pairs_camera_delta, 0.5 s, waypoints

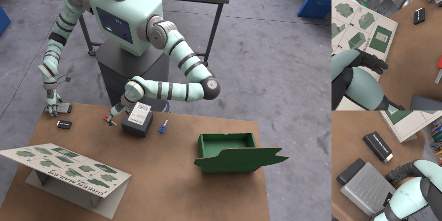R -555 -14 1159, -5 51 86, -6 85 -52, 75, tips 13 -5 105, 18 83 106, 4 84 105. L -208 33 1005, -4 51 86, 85 -43 30, 78, tips 13 6 104, 18 -85 105, 3 -85 105. Base. Camera 1023, 4 -51 -86

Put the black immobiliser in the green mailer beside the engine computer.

R: position x=+0 y=+0 z=+0 grip=-43 thumb thumb_x=+1 thumb_y=+32 thumb_z=-3 index index_x=-1 index_y=-24 index_z=-1 middle middle_x=+0 middle_y=-19 middle_z=-1 | L: position x=+0 y=+0 z=+0 grip=-1 thumb thumb_x=+0 thumb_y=+0 thumb_z=+0 index index_x=+0 index_y=+0 index_z=+0 middle middle_x=+0 middle_y=+0 middle_z=+0 | base forward=+0 left=+0 turn_left=+0.0
